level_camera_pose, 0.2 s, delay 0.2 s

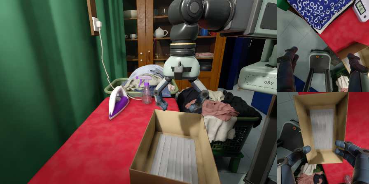R 109 179 353, 0 100 0, -95 0 31, 59, tips 0 -39 138, 12 38 139, -12 38 139. L 137 105 -3, 0 100 0, -62 0 79, 126, tips 0 75 145, 12 -74 147, -12 -74 147. Camera 386, -1 34 94, 100 4 0
R527545338500600500405500531059t500500500i500500500m500500500 L534526249500600500438500579126t500500500i500500500m500500500

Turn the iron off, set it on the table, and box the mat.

done
